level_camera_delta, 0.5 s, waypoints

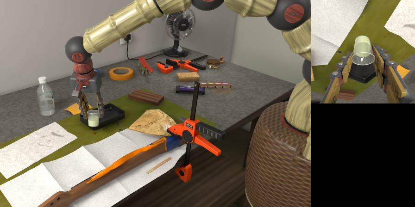R -215 576 992, 4 96 29, -99 0 15, 43. Camera 1604, 1 47 88, 100 -2 0

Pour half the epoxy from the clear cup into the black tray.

R509512595465503506499
